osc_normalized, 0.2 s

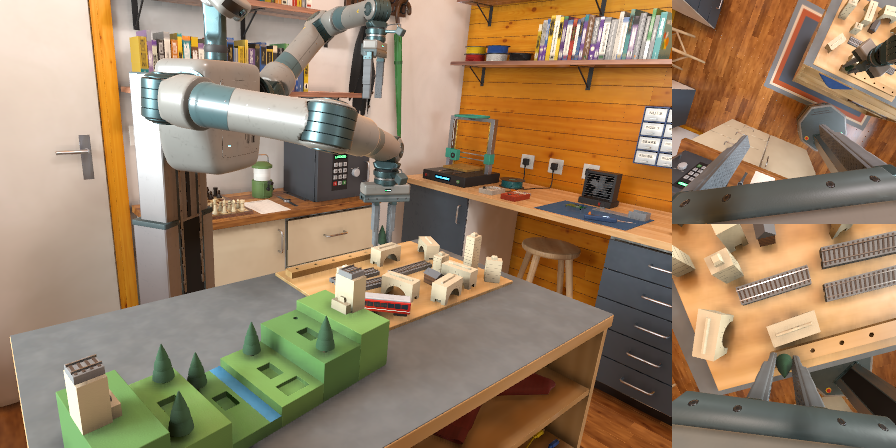R 537 62 47, 0 0 -100, -83 -55 0, 28. L 388 400 435, 0 0 -100, 0 -100 0, 128. Base. Camera 835 -1153 470, -32 90 -29, 94 35 4

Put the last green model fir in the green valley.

[-0.003, -0.005, 0.062, 0.000, 0.000, 0.000, 0.99, 0.000, 0.000, 0.000, 0.000, 0.000, 0.000, -1.00, 0.000, 0.000, 0.000]
